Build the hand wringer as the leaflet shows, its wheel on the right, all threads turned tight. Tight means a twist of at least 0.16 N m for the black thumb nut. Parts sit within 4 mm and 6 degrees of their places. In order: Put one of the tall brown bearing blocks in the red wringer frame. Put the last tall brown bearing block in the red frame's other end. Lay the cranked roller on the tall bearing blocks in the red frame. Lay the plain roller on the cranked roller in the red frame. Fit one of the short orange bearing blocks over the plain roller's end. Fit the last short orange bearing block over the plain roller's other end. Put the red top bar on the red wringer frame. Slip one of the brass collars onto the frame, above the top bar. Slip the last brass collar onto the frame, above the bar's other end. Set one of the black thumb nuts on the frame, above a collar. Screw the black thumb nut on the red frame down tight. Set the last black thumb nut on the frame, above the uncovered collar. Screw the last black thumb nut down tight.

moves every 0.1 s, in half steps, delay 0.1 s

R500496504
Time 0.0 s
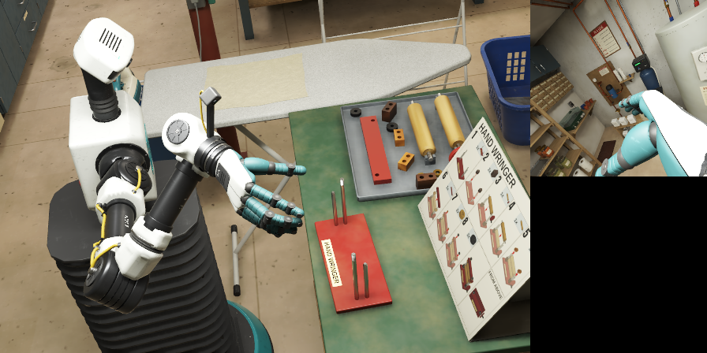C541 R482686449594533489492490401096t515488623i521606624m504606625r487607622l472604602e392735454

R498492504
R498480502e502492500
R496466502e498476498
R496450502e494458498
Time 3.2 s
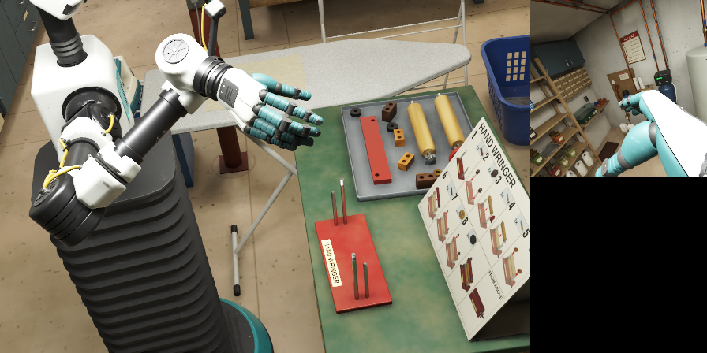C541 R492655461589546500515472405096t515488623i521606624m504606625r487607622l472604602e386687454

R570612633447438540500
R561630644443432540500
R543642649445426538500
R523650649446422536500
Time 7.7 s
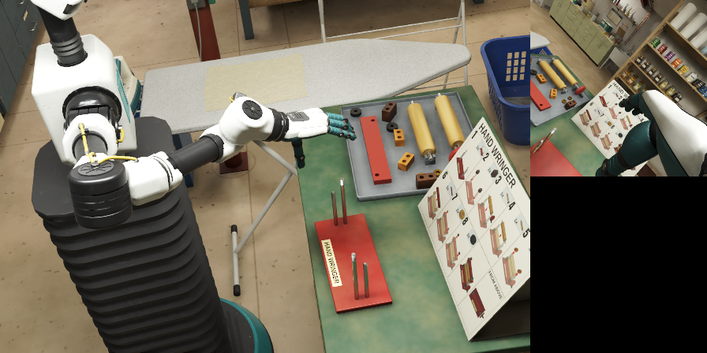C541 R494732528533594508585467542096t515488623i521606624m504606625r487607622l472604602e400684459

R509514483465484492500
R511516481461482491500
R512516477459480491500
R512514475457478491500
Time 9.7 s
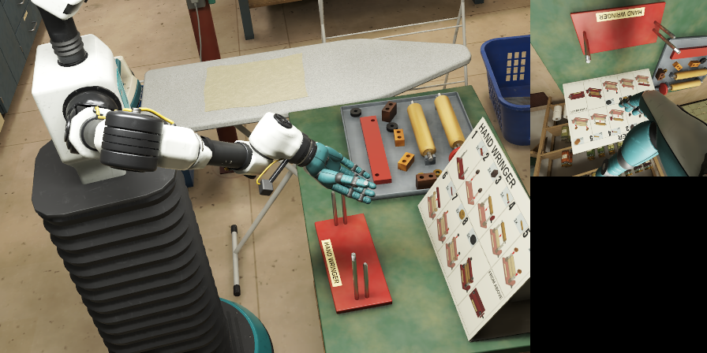C541 R513741502589518457505587548096t515488623i521606624m504606625r487607622l472604602e415669473

R523506506430452507500
R521508513430450509500
R519510515433450511500
R519510517433450511500
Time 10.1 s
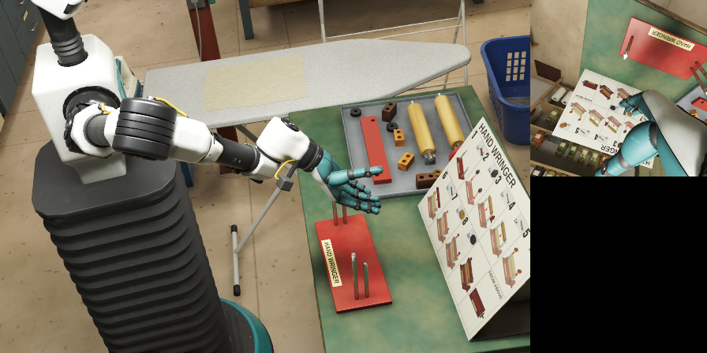C541 R519743504599509487491599496096t515488623i521606624m504606625r487607622l472604602e422667480

R517512519435452511500
R516516521437452513500
R512518523439454512500
R510520525441454512500
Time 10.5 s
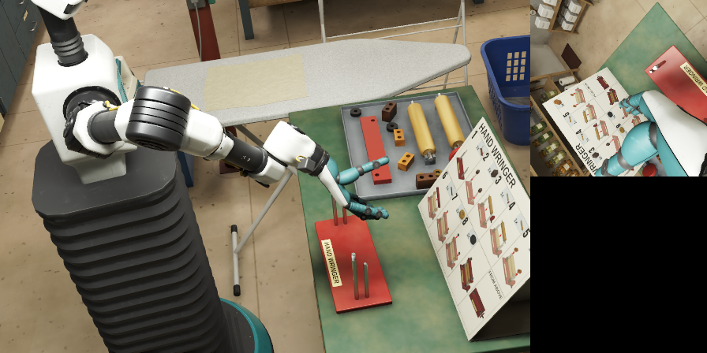C541 R523747509597517515492587451096t515488623i521606624m504606625r487607622l472604602e427667485

R508520525443456512500
R508522524445458512500
R506522522447460512500
R504522522449462512500
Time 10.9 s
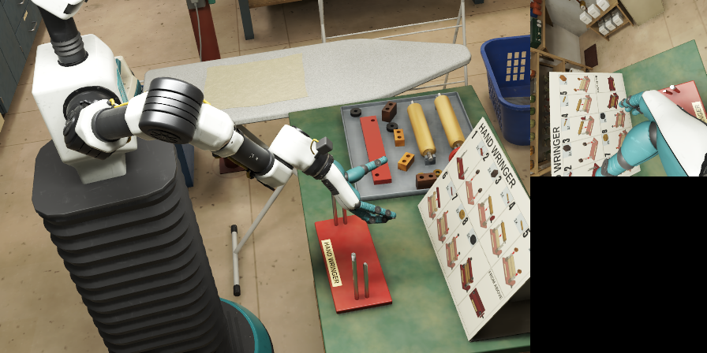C541 R524752514588534533506561421096t515488623i521606624m504606625r487607622l472604602e432668490

R502522522453464511500
R499522520455464511500
R499522518459466511500
R499520516463470511500
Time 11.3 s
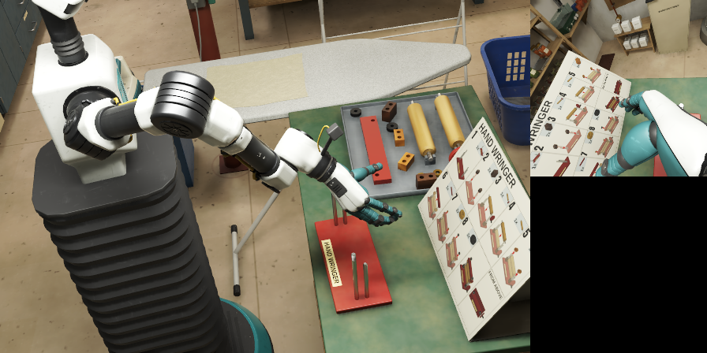C541 R525758518575553539524534409096t515488623i521606624m504606625r487607622l472604602e436669494

R497518516467474508500
R497516514469476508500
R497514512472478506500
R497512510476482506500
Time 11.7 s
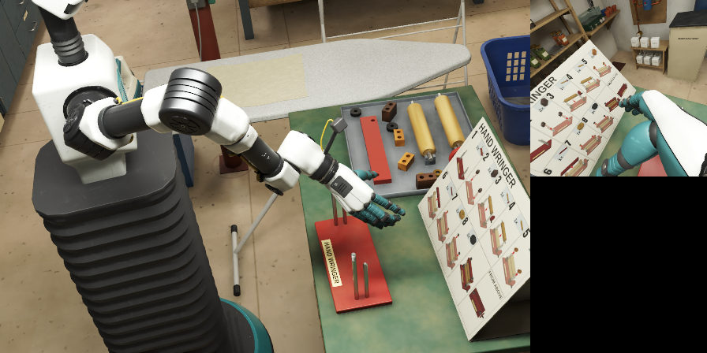C541 R524763520564566538539515409096t515488623i521606624m504606625r487607622l472604602e438670497

R497510508480484505500
R497508508482486505500
R496504506486490503500
R496502506492494501500
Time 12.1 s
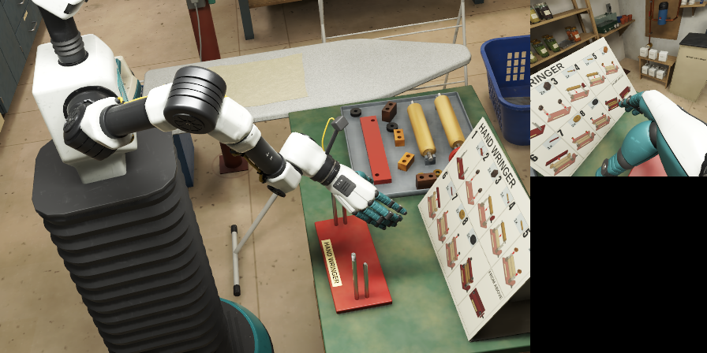C541 R524766522558574535548504413096t515488623i521606624m504606625r487607622l472604602e440670499

R498498504496496500500
R498498502
hold
hold
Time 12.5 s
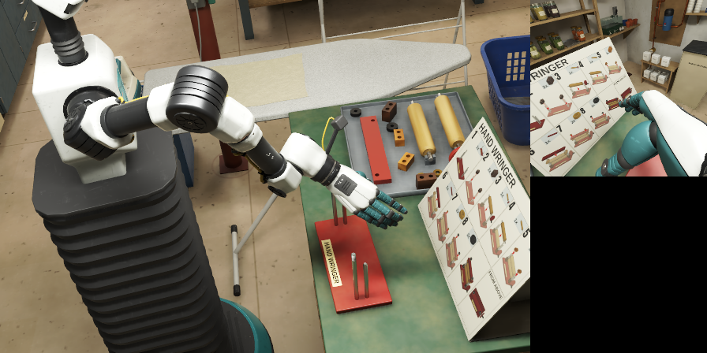C541 R524767522557575535550502414096t515488623i521606624m504606625r487607622l472604602e440671499

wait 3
R496494500
R494494500
hold
hold
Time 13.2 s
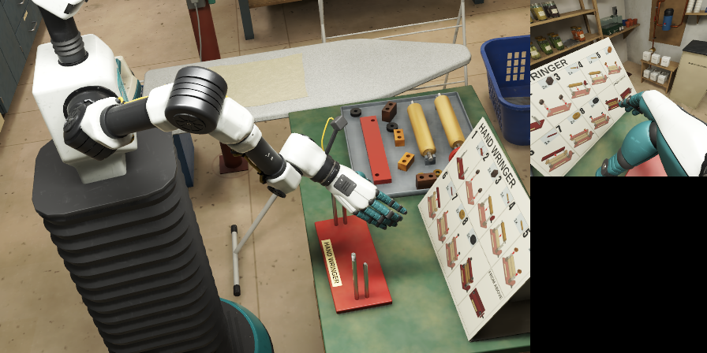C541 R524766522557575535550502414096t515488623i521606624m504606625r487607622l472604602e440671499

hold
R487494489516512499500
R474492476534522496500
R461488465552534492500
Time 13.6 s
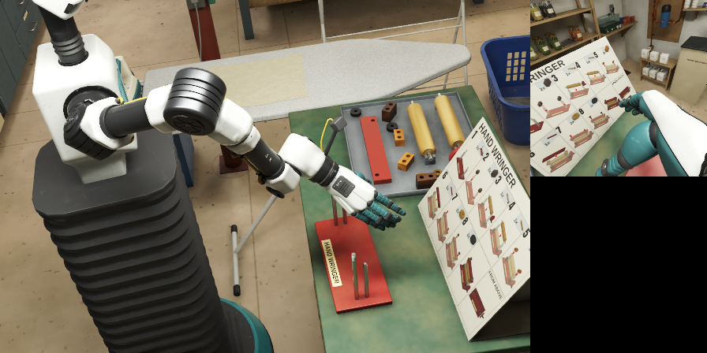C541 R522766520560570538544511411096t515488623i521606624m504606625r487607622l472604602e437671494

R457486465563540489500
R456478471575544487500
R458472479581546484500
R463464487581544482500
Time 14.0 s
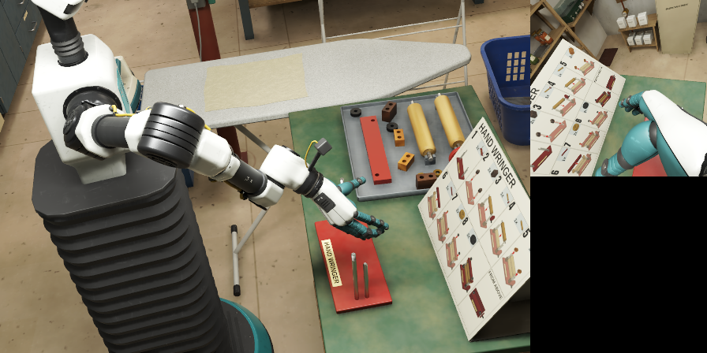C541 R515761514577544546521551416096t515488623i521606624m504606625r487607622l472604602e426677477

R468460494581542480500
R472456498579540478500
R476452500577538478500
R480448501575534477500
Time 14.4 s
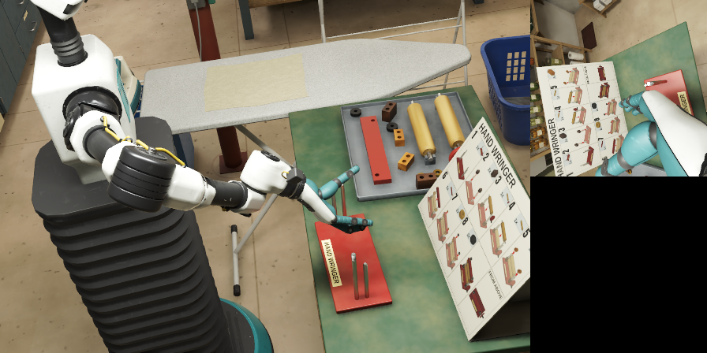C541 R510753512592512538512583445096t515488623i521606624m504606625r487607622l472604602e416684466

R484446501575532477500
R484444501575528477500
R486444499575526477500
R486444499572524475500
